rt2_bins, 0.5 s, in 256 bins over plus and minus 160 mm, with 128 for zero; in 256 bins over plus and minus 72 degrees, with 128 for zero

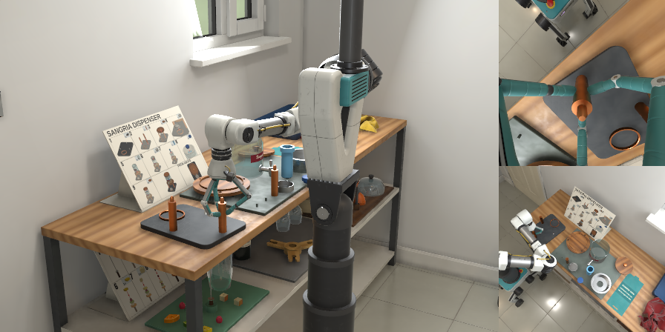R 398 -113 54, 0 0 -100, 95 30 1, 19, tips 0 -15 166, 14 8 166, -13 8 167. Base. Camera -539 1436 846, 45 -83 -32, -88 -48 -1

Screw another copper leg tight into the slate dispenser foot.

0 128 129 128 128 128 32 249 128 128 128 128 128 128 128 128 128 128 128 128
